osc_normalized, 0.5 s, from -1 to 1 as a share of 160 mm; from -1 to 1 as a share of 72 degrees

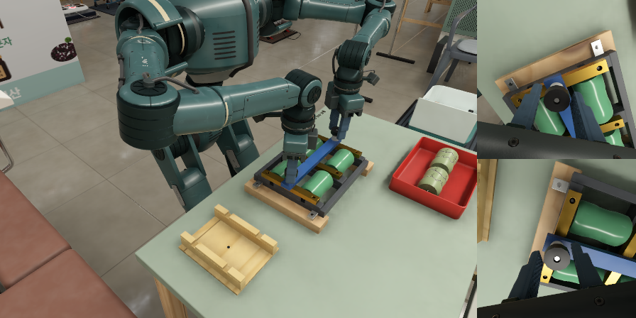R 385 -122 105, 0 0 -100, -53 85 0, 39. L 383 104 105, 0 0 -100, 81 -59 0, 39. Base. Camera 672 -632 600, -52 59 -62, 75 66 -1

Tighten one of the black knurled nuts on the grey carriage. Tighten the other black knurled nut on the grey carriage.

[0.000, 0.002, 0.000, 0.001, 0.000, 0.423, 0.30, 0.000, 0.000, 0.003, 0.000, -0.001, 0.424, 0.29, 0.000, 0.000, 0.000]
